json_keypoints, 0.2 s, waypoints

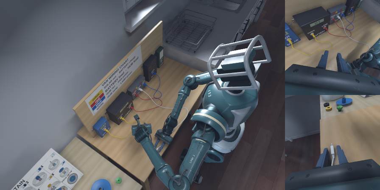R 274 336 15, 2 81 -58, 100 -1 2, 27. L 394 323 219, 44 -50 -74, -75 -66 0, 28. Base. Camera 1 721 1314, 39 -43 -81, -81 -59 -7
{"right": {"points": [271.6, 238.0, 85.0, 250.4, 336.0, 15.0, 297.9, 335.4, 15.9]}, "left": {"points": [340.9, 384.0, 308.3, 376.2, 307.7, 219.4, 412.0, 339.0, 219.5]}, "base": [0.0, 0.0, 0.000]}

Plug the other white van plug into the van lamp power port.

{"right": {"points": [271.3, 238.2, 84.2, 263.6, 335.9, 14.2, 284.1, 335.7, 14.7]}, "left": {"points": [341.0, 384.3, 307.8, 376.2, 308.0, 218.9, 412.1, 339.4, 219.0]}, "base": [0.0, -0.1, 0.000]}
